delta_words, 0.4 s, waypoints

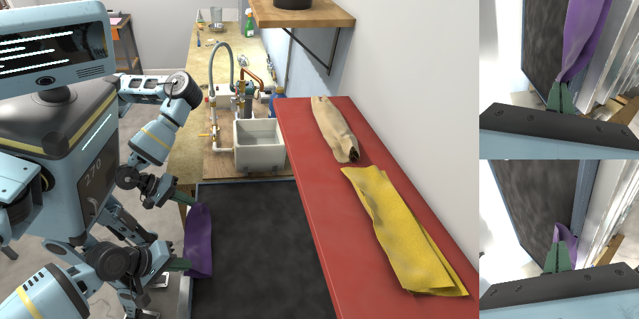R -139 691 351, 65 69 30, -63 72 -29, 2. L -157 698 571, 82 57 2, -57 82 -1, 2. Base. Camera 746, 0 67 74, 100 0 0

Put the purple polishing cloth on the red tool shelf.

R left 7 down 9 ccw 2 tipleft 1 close 2 L left 4 down 9 cw 1 close 1 B500500500
